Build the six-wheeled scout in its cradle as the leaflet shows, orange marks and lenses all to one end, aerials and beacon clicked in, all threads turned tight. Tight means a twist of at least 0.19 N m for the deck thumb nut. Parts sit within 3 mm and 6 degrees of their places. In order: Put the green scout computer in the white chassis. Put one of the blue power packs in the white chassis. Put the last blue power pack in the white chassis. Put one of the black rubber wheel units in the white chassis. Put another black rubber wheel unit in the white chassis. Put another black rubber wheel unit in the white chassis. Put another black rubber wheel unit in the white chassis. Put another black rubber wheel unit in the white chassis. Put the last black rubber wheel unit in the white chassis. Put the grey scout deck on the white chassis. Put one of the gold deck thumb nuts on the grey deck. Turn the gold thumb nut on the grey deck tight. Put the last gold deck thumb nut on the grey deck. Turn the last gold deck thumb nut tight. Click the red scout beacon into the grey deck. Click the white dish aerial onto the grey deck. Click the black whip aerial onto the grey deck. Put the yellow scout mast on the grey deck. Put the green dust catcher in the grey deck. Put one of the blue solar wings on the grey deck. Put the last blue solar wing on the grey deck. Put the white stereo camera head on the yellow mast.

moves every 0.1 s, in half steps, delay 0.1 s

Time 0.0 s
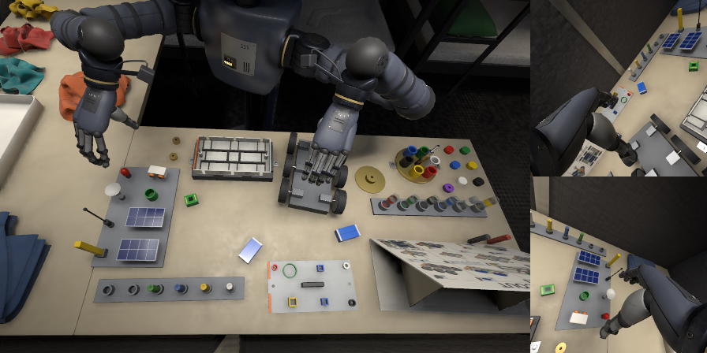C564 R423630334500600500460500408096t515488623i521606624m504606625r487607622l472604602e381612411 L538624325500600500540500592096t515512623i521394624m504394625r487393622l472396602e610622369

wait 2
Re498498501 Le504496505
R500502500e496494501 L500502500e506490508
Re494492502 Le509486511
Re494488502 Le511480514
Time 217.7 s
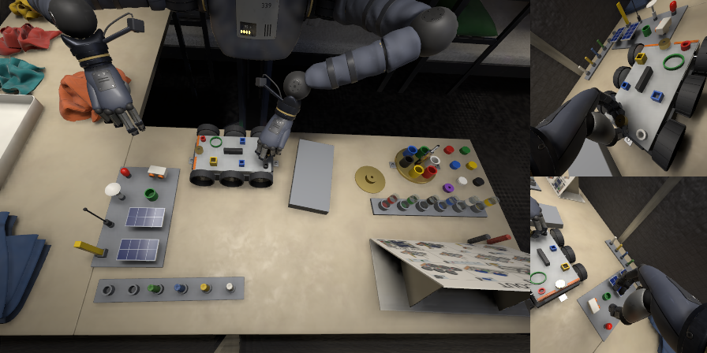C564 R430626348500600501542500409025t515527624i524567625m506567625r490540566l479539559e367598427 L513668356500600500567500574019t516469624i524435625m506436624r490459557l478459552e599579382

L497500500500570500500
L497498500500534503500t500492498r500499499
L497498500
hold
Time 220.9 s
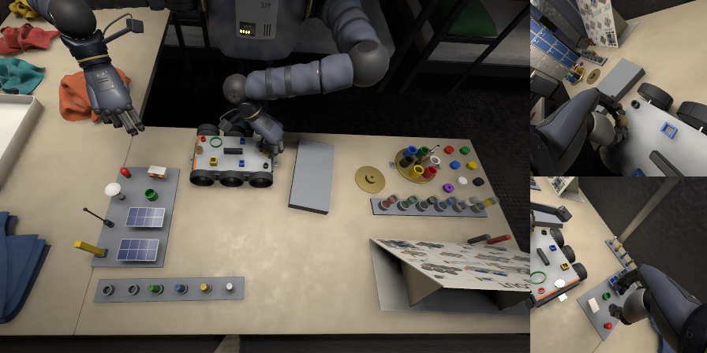C564 R430626348501600501542500409025t515527624i524567625m506567625r490540566l479539559e367598427 L513668356500600500416500554019t515470624i524436625m506436625r491460561l479461554e566593369

L502500499500596500500
L502500499500598500500r500499497l500499498e562466517
L500498500500596500500
L500500500500596500500e580478526
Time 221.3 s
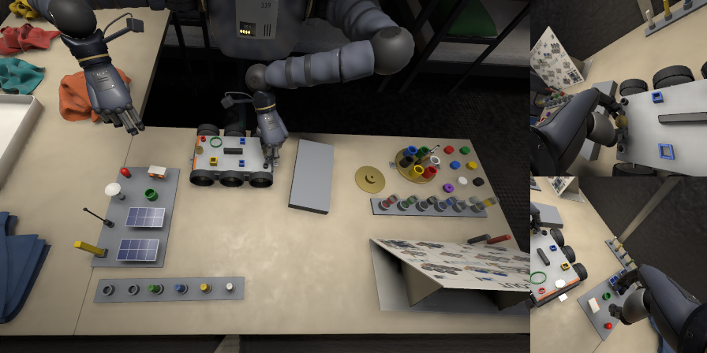C564 R430626348501600501542500409025t515527624i524567625m506567625r490540566l479539559e367598427 L513668356500600500473500596019t515470624i523436625m506437625r491460558l479460552e579586372

L500500500500598500500r499499499l500499499
L500500500498598501500e584482538
L500500500501598502500
L500500500500596500500t500490497m500504499r500499499l500499499e552474536
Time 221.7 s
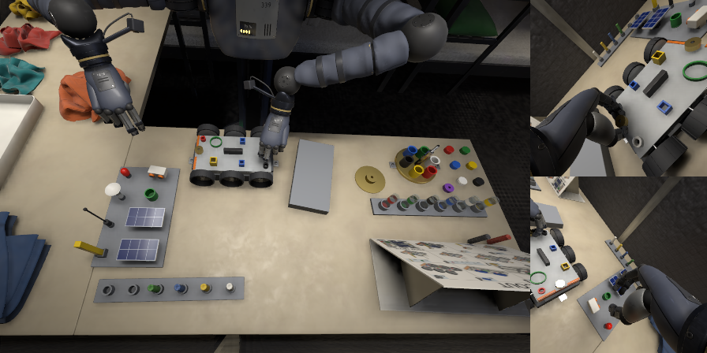C564 R430626348500600501542500409025t515527624i524567625m506567625r490540566l479539559e367598427 L513668356500600500545500589019t516470624i523436626m506437625r490459557l478459551e596582379

L498500501501590502500
L498500501501582502500e480428516
L498498501500552503500
L497498500498520501500
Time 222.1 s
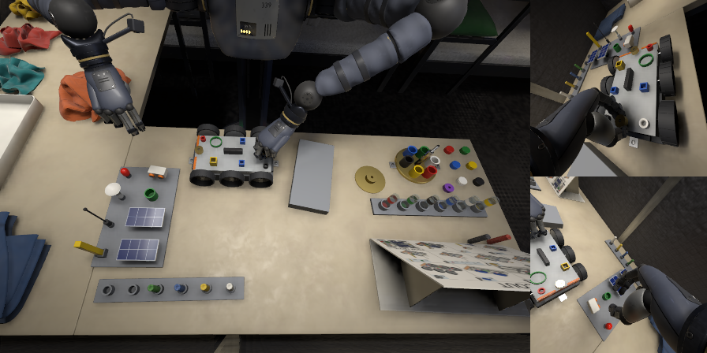C564 R430627348500600501542500409025t515527624i524567625m506567625r490540566l479539559e367598427 L513668356500600500586500551019t516470624i524436626m506436625r490458556l478458551e595570383

hold
hold
Lt499491498i500504499m500503499r500499500e502504499
L498500501500502500500t500497500i500502500m500501500e506504501
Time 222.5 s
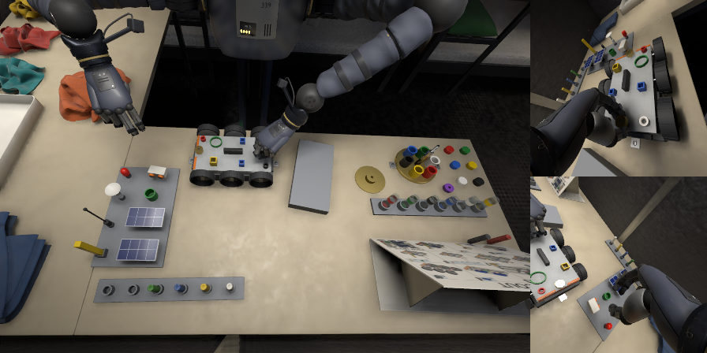C564 R430626348500600501542500409025t515527624i524567625m506567625r490540566l479539559e367598427 L513668356500600500587501550019t515471624i524437625m506437625r490458556l478458551e595570383

L498500501500500500500t500501500i500499500m500499500r500501500e508510501
L500500503502492499500t500502500i500498500m500498500r500501500e517522499
L500502503502464499500t500503500i500496500m500497500e532558495
L500502500500434500500t500504500i500495500m500496500
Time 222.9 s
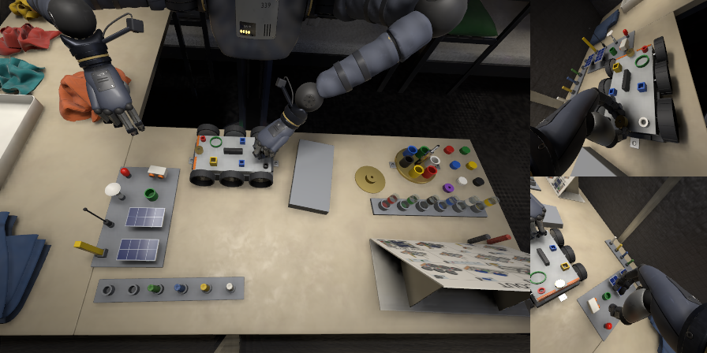C564 R430626348501600501542500409025t515527624i524567625m506567625r490540566l479539559e367598427 L513668356500600500581499559024t515473624i524435626m506434625r490458556l478458551e599576383

L502500499498414501500t500503500m500496500e501562482
L500498500498406501500t500501500l500500501
L497498500500402500500i500498500m500498500r500501504l500501503e437524460
L497500500500402500500t500501500l501503504
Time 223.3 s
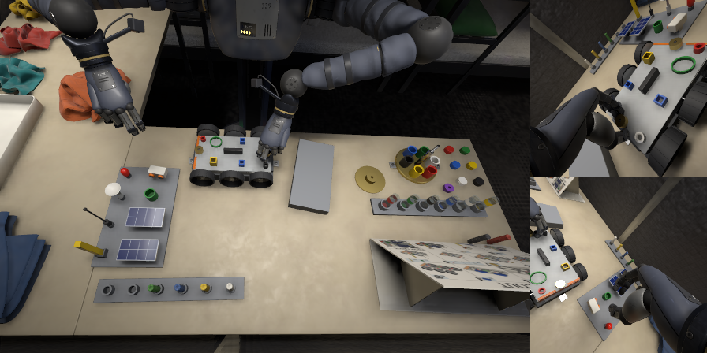C564 R430626348500600501542500409025t515527624i524567625m506567625r490540566l479539559e367598427 L513668356499600500534500594030t515476624i524431626m506431625r490459556l478458551e598585379

L499500498499402498500r500501507l500501504e410516462
L501502502502402499500l500501502e408510469
L501500502502402499500r500500504l500500502e413508475
L500500500500402497500t500499500i500503500m500502500r500500503l501501504
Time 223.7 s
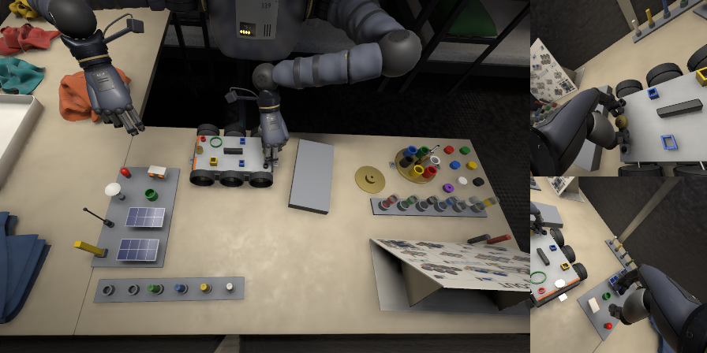C564 R430626348500600501542500409025t515527624i524567625m506567625r490540566l479539559e367598427 L513668356498600500453500588032t515477624i524429626m506430625r490460564l478461556e576590371

L498500501502402499500t500496500i500506500m500505500e432528485
L498502501502404499500i500506500m500505500e441522491
L500500500502432499500t500496500m500504500
Lt500501500m500501500e486500498
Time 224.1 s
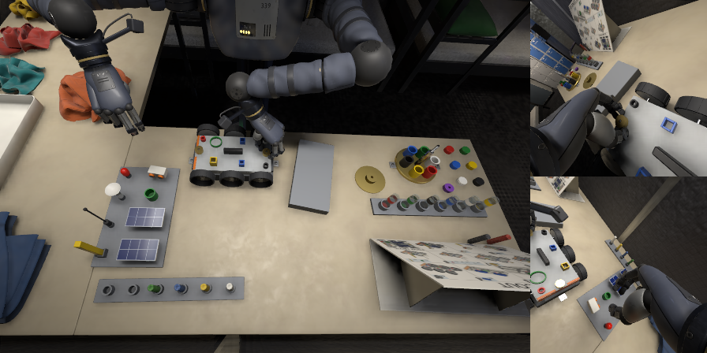C564 R430627348501600501542500409025t515527624i524567625m506567625r490540566l479539559e367598427 L513668356500600500409500542023t515473624i524435626m506435625r490460566l479461559e565595368

L501500502500496500500t500497499i499503499m500502499r500500499
Lt501492498i499505498m500504498r500500497l500499498
Lt501494499i499504499m500503499l501500497
Li500504499r500500497l501500497
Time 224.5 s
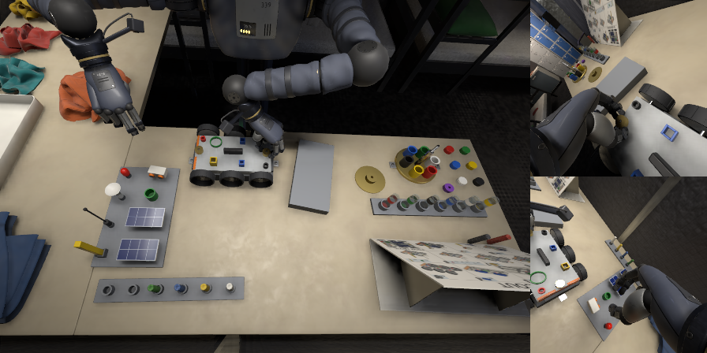C564 R430626348500600501542500409025t515527624i524567625m506567625r490540566l479539559e367598427 L513668356500600500408500540021t515472624i523436625m506436625r490460564l479461558e564594368

L500500500500530500500t500495499r500500497l501500498
L500500500500570500500m500503499r500500497l500500498
L501500502500592500500t500494499i499505499m500504499r500500497l500500498e542466510
L501500502500596500500r500500497l500500498
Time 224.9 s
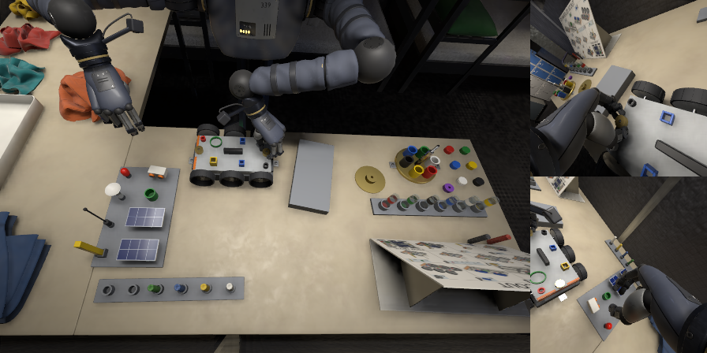C564 R430626348501600501542500409025t515527624i524567625m506567625r490540566l479539559e367598427 L513668356500600500433500575020t515471624i524437625m506436625r491460560l479461555e570590369

L500500500500596500500t500493499i499505499l500499498
L500500500500596500500t500492498i499506499r499499498e573474524
L500500500500598500500l500499499
L500500500500598500500t500491497i499505498l500499499e587482535
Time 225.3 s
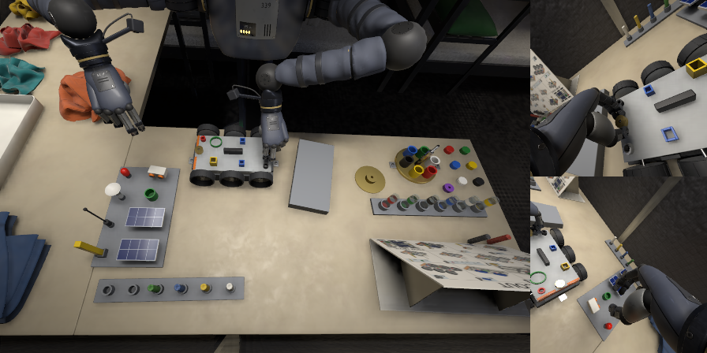C564 R430626348501600501542500409025t515527624i524567625m506567625r490540566l479539559e367598427 L513668356500600500501500600019t516471624i524437626m506437625r490459558l479460553e586584374

L501500502501598502500t500490497i499506498m500504498r500499499l500499499
L501500502501598502500l500499499e565474540
L500500500498594501500t499491498r500499499l500499499
L500500503500588500500r500499499e499438521
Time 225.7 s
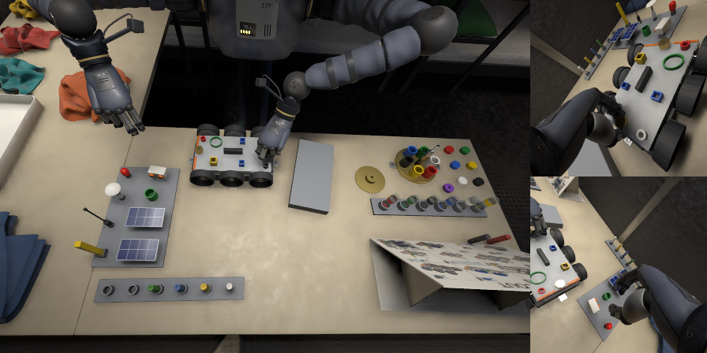C564 R430626348500600501542500409025t515527624i524567625m506567625r490540566l479539559e367598427 L513668356500600500567500574019t516470624i524437625m506437625r490459557l478459551e599579382

L498500501501568502500
L499498498501534502500
hold
hold
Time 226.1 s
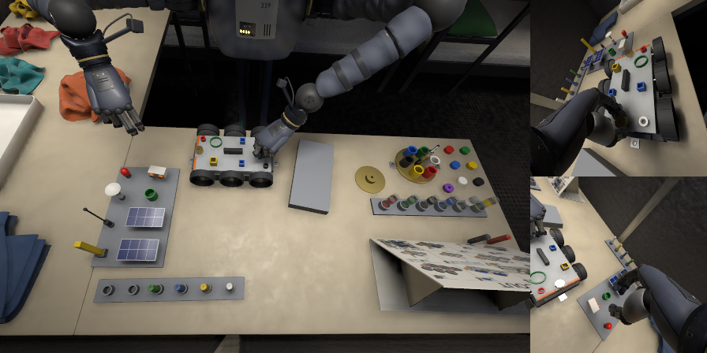C564 R430627348501600501542500409025t515527624i524567625m506567625r490540566l479539559e367598427 L513668356500600500587500549019t515471624i524437625m506437625r490458556l478458551e594569383

L500500500t500493498i499504499m500504499r500499500
L500500500500500500500t500497500i500502500m500501500e507510499
Lt500501500i500499500m500499500r500501500e513514500
L500500500500494500500t500502500i500498500m500498500r500501500
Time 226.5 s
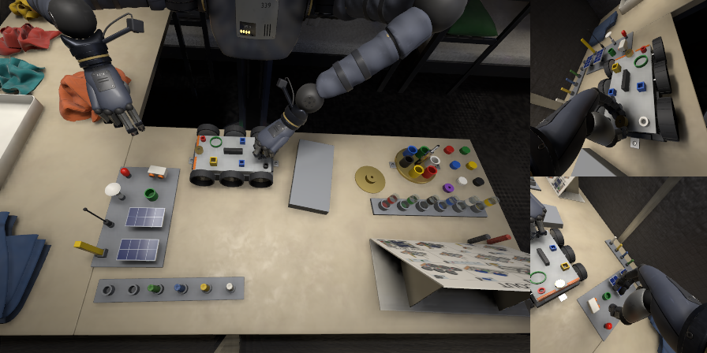C564 R430626348501600501542500409025t515527624i524567625m506567625r490540566l479539559e367598427 L513668356500600500587500549021t515472624i524437626m506436625r490458556l478458551e596570383

L500502503500464500500t500503500i500497500m500497500
L501502502500432500500t500504500i500496500m500496500e534576491
L502498499498414501500t500503500i500496500m500496500
L499498498498406501500e465540469
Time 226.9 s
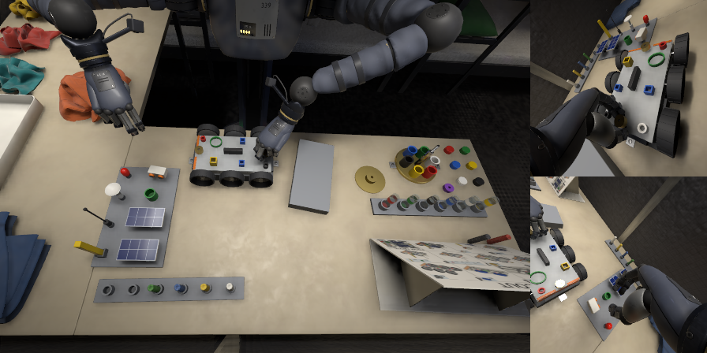C564 R430626348500600501542500409025t515527624i524567625m506567625r490540566l479539559e367598427 L513668356500600500558500581029t515476624i524432626m506432625r490458556l478458551e600583381

L497500500500402500500i500497500r500500503l500502504
L497500500500402497500r500501504l500501503e418516458
L499500498500402497500r500501508l501502506
L498500501502402499500m500499500l501500503e410512467
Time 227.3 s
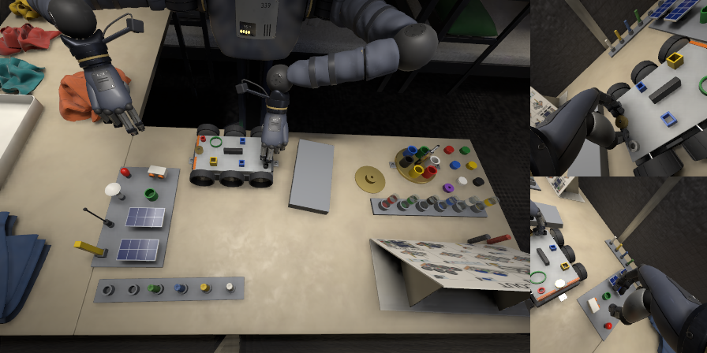C564 R430627348500600501542500409025t515527624i524567625m506567625r490540566l479539559e367598427 L513668356499600500488500599031t515476624i524430626m506430625r490459561l478460555e585589373

L500502503502402499500l500500503e410508474
L501502502500404497500t500499500i500503499m500501500r500500503l500501503
L498500501500404497500t501495500i500506499m500504500e435528486
L498500501502404499500i500505500e441522491
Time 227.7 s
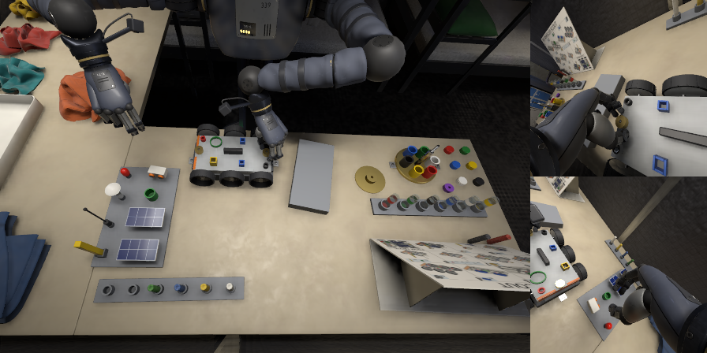C564 R430627348500600501542500409025t515527624i524567625m506567625r490540566l479539559e367598427 L513668356499600500425500566028t515475624i524432625m506431625r490460566l478461559e569593369

L500500500500432500500t500496500i500504500m500504500
L500500500500472500500t500498500i499500500m500501500r500500499e486500498
L501500502t500494498i499502499m500503499r500500498l501499498
L501500502500500500500t501492498i499503499r500500497
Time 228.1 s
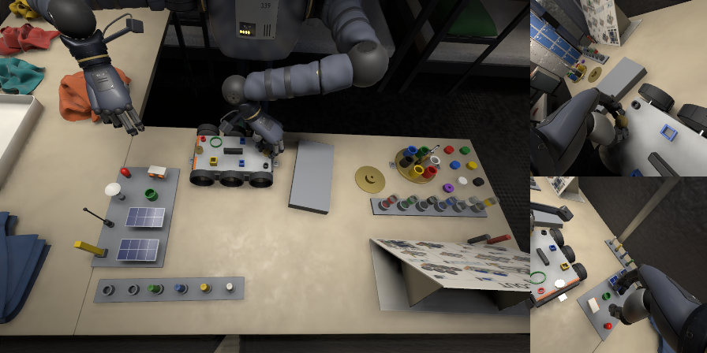C564 R430626348501600501542500409025t515527624i524567625m506567625r490540566l479539559e367598427 L513668356500600500408500540023t515472624i523435625m506434625r490460566l478461559e564594368

Lt501493498i500503499r500500497l501499497
L500500500500502500500m500502500r500500497
L502500499500530500500r500500497l500500498
L502500499500568500500i500503500m500503499r500500497l500500498
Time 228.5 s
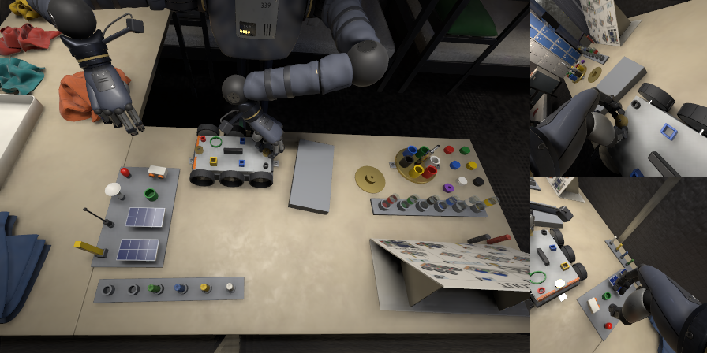C564 R430627348501600501542500409025t515527624i524567625m506567625r490540566l479539559e367598427 L513668356500600500410500543021t515470624i524435625m507435625r490460562l479460556e564594368

L503498500500590500500r500500497l500500498e542466510
L503498500500598500500t499494499i500503500r500500497l500499498
L500500500498598501500t499492498m500503499l500499498
L500500500498598501500t498491498i499504499r500499498l500499498e576474524
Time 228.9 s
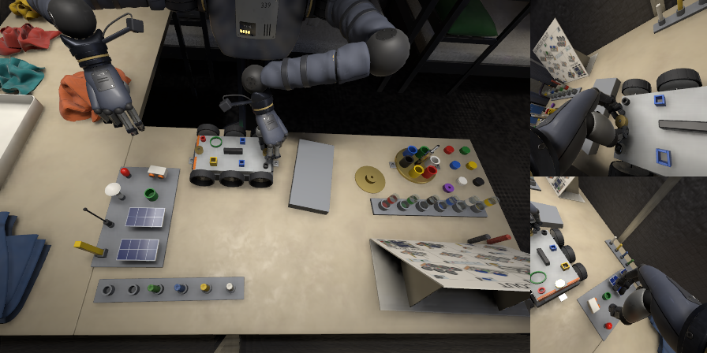C564 R430626348501600501542500409025t515527624i524567625m506567625r490540566l479539559e367598427 L513668356500600500456500590020t516471624i524436625m506436625r491460559l479460554e573588370

L502500499500598500500t499490498m500504499r499499498l500499498
L502500499500596500500e584482535
L502500499500596500500i499504499m500505499r499499499l500499499
L500500500501598502500t499490497e565474540
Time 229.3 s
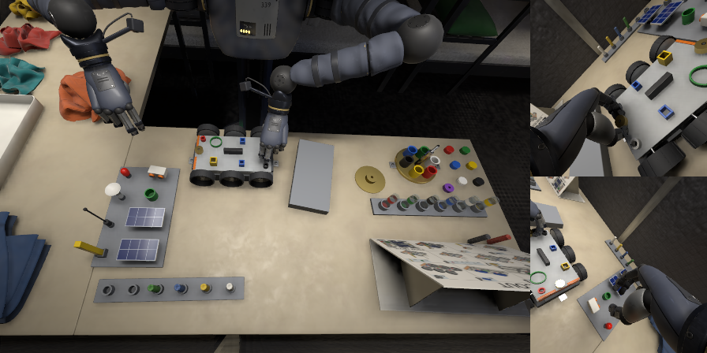C564 R430626348501600501542500409025t515527624i524567625m506567625r490540566l479539559e367597427 L513668356501600500537500593019t516470624i523436625m506436625r490459557l478458551e594582378

L500500500501594502500
L500502500501588502500r500498499e499440521
L500500500501568502500
L499498498498534501500
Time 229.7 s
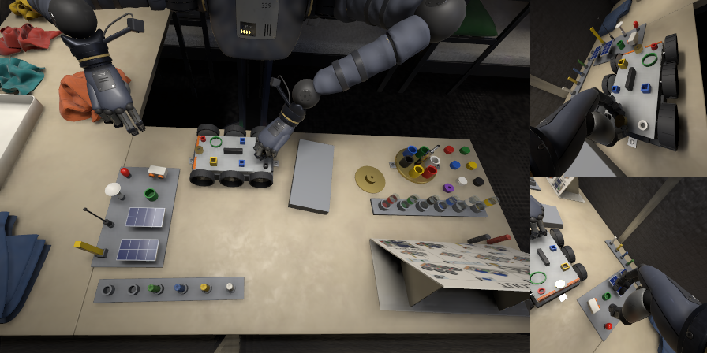C564 R430626348500600501542500409025t515527624i524567625m506567625r490540566l479539559e367598427 L513668356500600500585500553019t515470624i523436625m507436625r490457556l478458551e595570383

hold
hold
L500500500501500502500t499492498i500503499m500503498
L500500500500502500500t500497499i500501499m500501499e503504500
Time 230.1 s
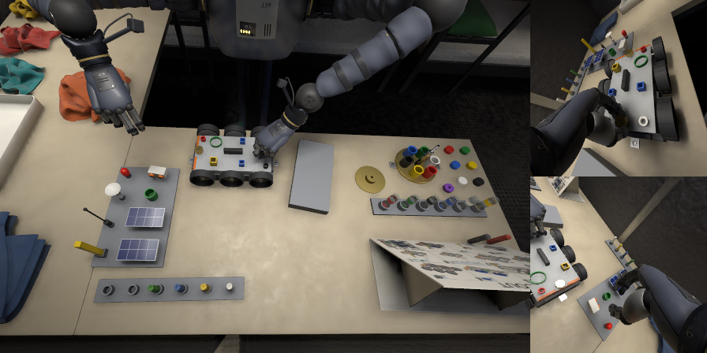C564 R430626348500600501542500409025t515527624i524567625m506567625r490540566l479539559e367598427 L513668356500600500587500550019t515470624i523437625m507436625r490457556l478458551e594569383

L499498498500500500500t500501500i500499500m500499500e508510501
L500500500500494500500t500502500i500498500m500498500e517522499
L500500503502464499500t500503500i500497500m500497500e535556495
L501502502502432499500t500504500i500496500m500496500
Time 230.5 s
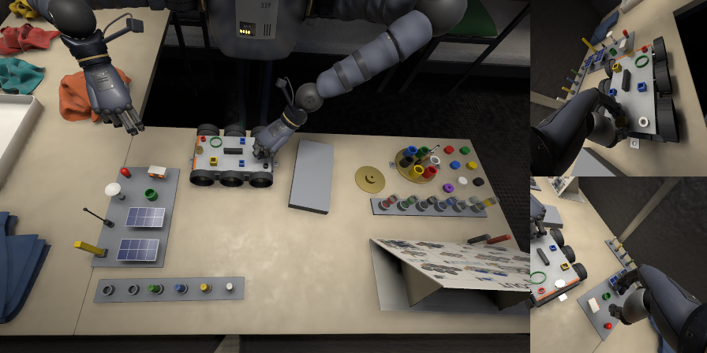C564 R430626348501600501542500409025t515527624i524567625m506567625r490540566l479539559e367597427 L513668356500600501581499559024t515473624i523435625m506434625r490457556l478458551e599576383

L502500499498414501500t500503500e503564482
L499498498498406501500m500498500
L496498498500402500500i500498500m500498500r500500503l500500502e437526460
L497500500499402498500t500501500r500502506l501502505
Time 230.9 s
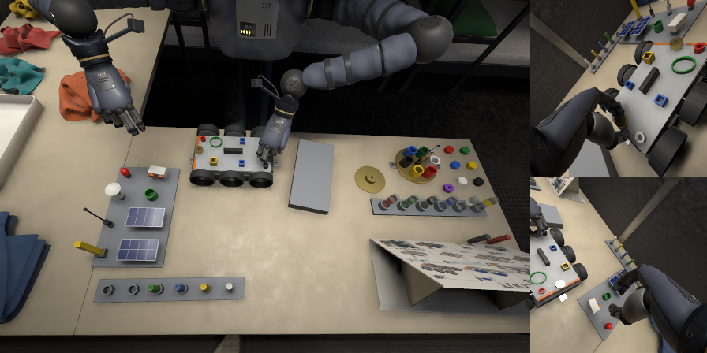C564 R430626348500600501542500409025t515527624i524567625m506567625r490540566l479539559e367598427 L513668356499600501525500597030t515476624i523431625m507431625r490457556l478458551e594586377

L498500501499402498500r500504505l501503505e410514462
L500502503502402499500r500502505l501502505e405508468
L500500500502402499500r500499503l500500503e413510475
L500500500502404499500t500499500m500501500r500500504l500500503e421520481
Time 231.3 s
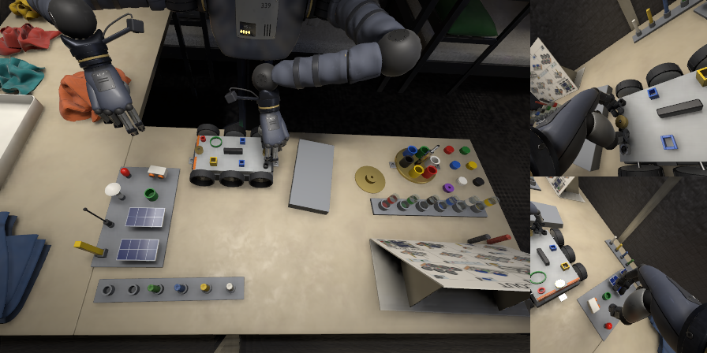C564 R430626348500600501542500409025t515527624i524567625m506567625r490540566l479539559e367598427 L513668356499600500453499588032t515476624i523430625m507430625r490459563l479461558e576589370

L498502501502404499500t500496500i500504500m500505500
L500502503502404499500e446524490
L501500502500432497500t500496500i500504500m500505500e458506495
L500498500499472498500t500497500i500503500
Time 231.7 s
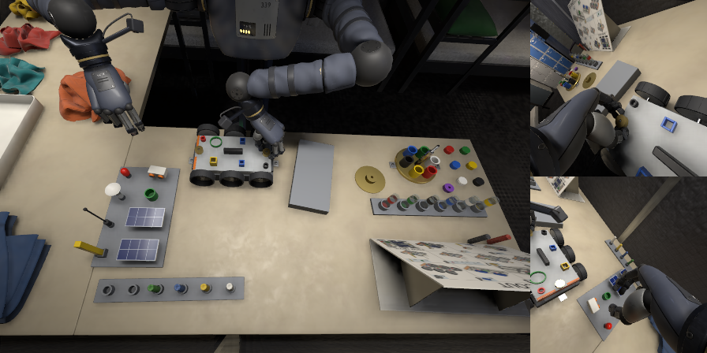C564 R430627348500600501542500409025t515527624i524567625m506567625r490540566l479539559e367598427 L513668356500600500409500542024t515473624i523434625m507435625r490460566l478461559e564594368

L500498500500494500500i500501500
Lt500494498i500502499m500503498r500500498l500500498
Lt501490498i499504499m499505498r500500497l501500497
L500500500500502500500
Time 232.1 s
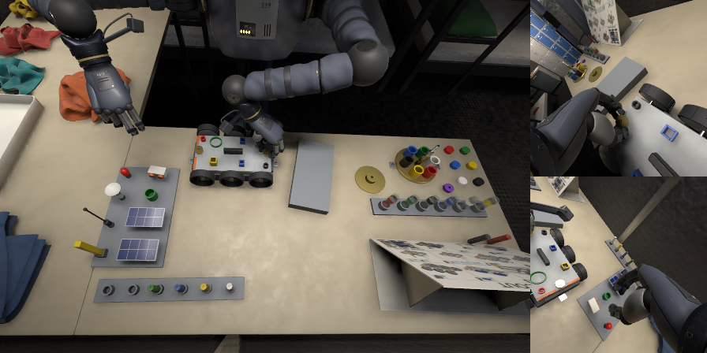C564 R430626348500600501542500409025t515527624i524567625m506567625r490540566l479539559e367598427 L513668356500600500408500539021t515471624i524435625m506436624r490460564l479461558e564594368

L500500500500530500500t501490498i499504499r500500497l501499497
L502500499500570500500i500505499m500505499r500500497
L503500500500592500500i500506499l500500498e549466510
L503500500500596500500r500500497l500500498
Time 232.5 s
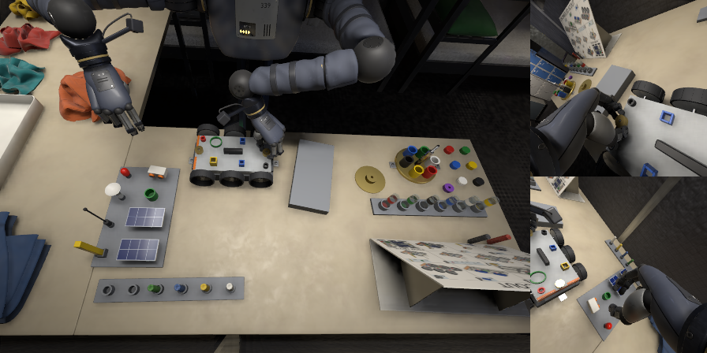C564 R430626348501600501542500409025t515527624i524567625m506567625r490540566l479539559e367598427 L513668356500600500433500575019t516470624i524436625m506437625r490460561l479460555e570590369

L500500500500596500500l500500498e563468518
L500500500500598500500
L500500500500598500500t499490497r500499498l500499498e585478529
L500500500498598501500
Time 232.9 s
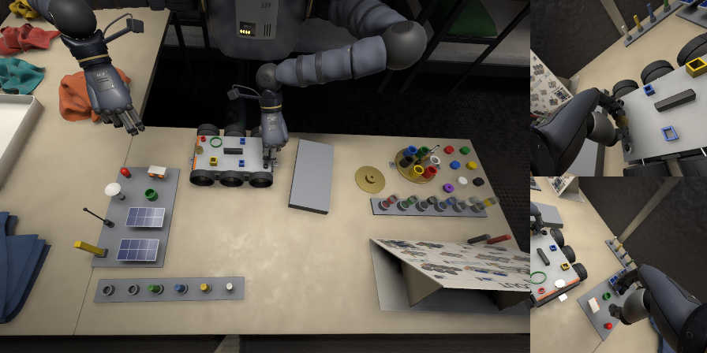C564 R430626348501600501542500409025t515527624i524567625m506567625r490540566l479539559e367598427 L513668356500600500501500600019t517470624i524436625m506437625r490460558l479460553e586584374

L498500501500598503500e575482540
L498500501501598502500t497490497r500499499l500499499
L498500501500594500500e535464531
L497502503500590500500t494491497r500499499
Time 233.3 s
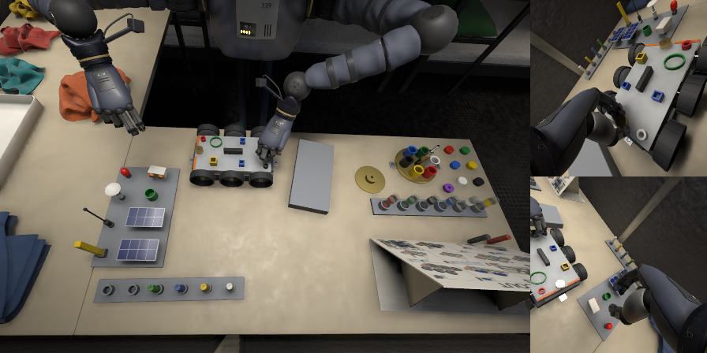C564 R430626348500600501542500409025t515527624i524567625m506567625r490540566l479539559e367598427 L513668356500600500567500575018t520469624i524435625m505438625r490459557l478458551e598578382

L497500503501570502500
L497498503500536503500t492491497i499507498r499499499
hold
L498498501
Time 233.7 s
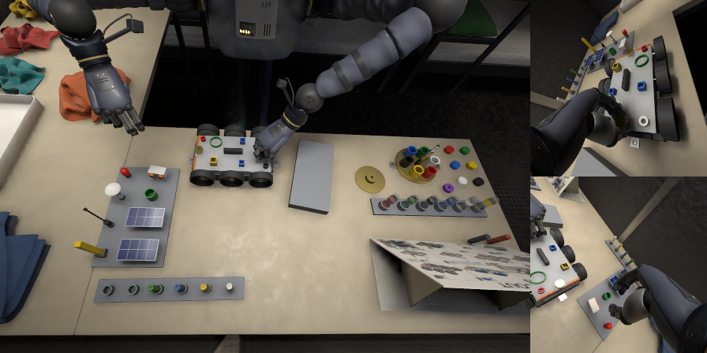C564 R430627348501600501542500409025t515527624i524567625m506567625r490540566l479539559e367598427 L513668356500600500587500550018t516470624i524436625m505437625r490458556l478458551e595570383

hold
Lt498495499i500502499m501502499
L498498501500502500500t500499500i500501500m500501500
Lt500501500i500499500m500499500e500500500
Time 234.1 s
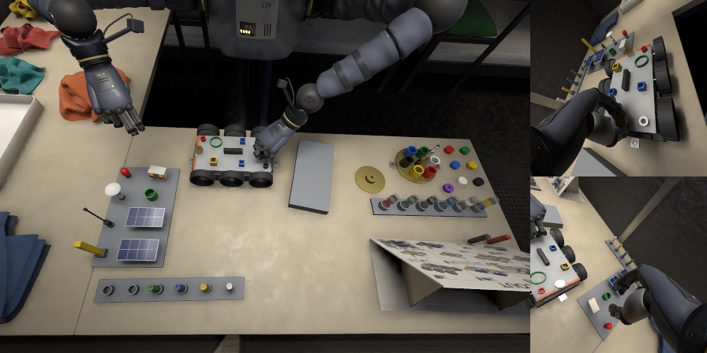C564 R430626348500600501542500409025t515527624i524567625m506567625r490540566l479539559e367598427 L513668356500600500587501550019t516471624i524436625m506437625r490458556l478458551e595570383

Lt500502500i500497500m500497500e506508501
L500502503502484499500t499503500i500496500m500496500
L500502503502452499500t500503500i500496500m500496500
L502500499500426500500i500497500
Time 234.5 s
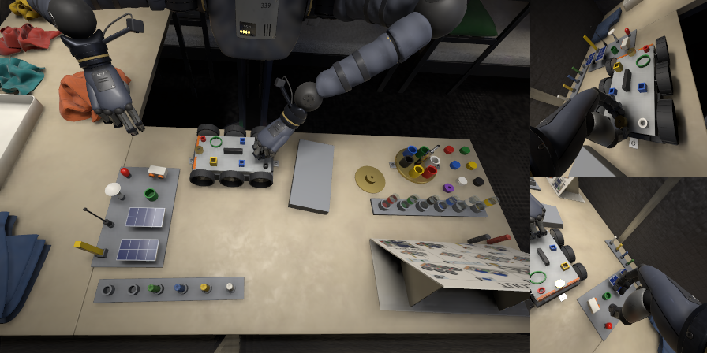C564 R430626348501600501542500409025t515527624i524567625m506567625r490540566l479539559e367598427 L513668356500600501582499557025t516473624i524433625m506434625r490458556l478458551e597573383

L502498496498408501500t500501500i500498500m500497500r500501502l500501501e488554476
L499498498500400500500t499501500r501503503l500500503
L496498501499396498500t499501500i500499500r500502506l500501504e424522456
L497502500499396498500t499497500i500503500m501503500r500501509l501502508
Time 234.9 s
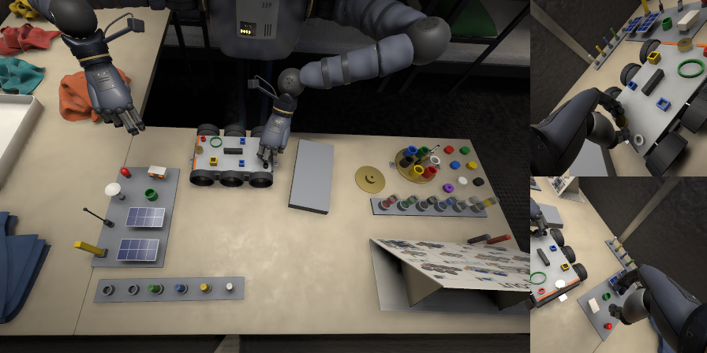C564 R430626348500600501542500409025t515527624i524567625m506567625r490540566l479539559e367598427 L513668356499600500516500599030t516475624i524430625m506430625r490460559l478459554e592587376

L500502500499396498500t499496500i500504500m501505500e406520463
L501502502502402499500i500504500
L500500503502436499500t500499500i499500500m500501500
L498500501500476497500t501493498i499502499m500502498r500499499l500500499
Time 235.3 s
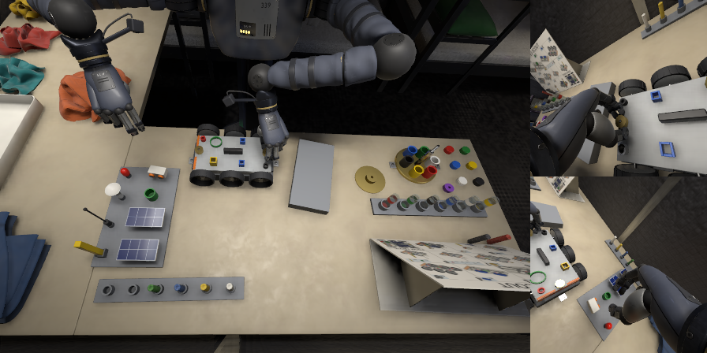C564 R430627348500600501542500409025t515527624i524567625m506567625r490540566l479539559e367598427 L513668356499600500455500589023t515472624i524434625m507434625r490460566l479461560e578591371

Lt501486496i499506498m499506497r500500497l501500497
Lt501490497i500505499m500505498
L503500500500500500500r500500497l501499497
L502500499500502500500t501489497i499504499m500505499r500500497l501500497
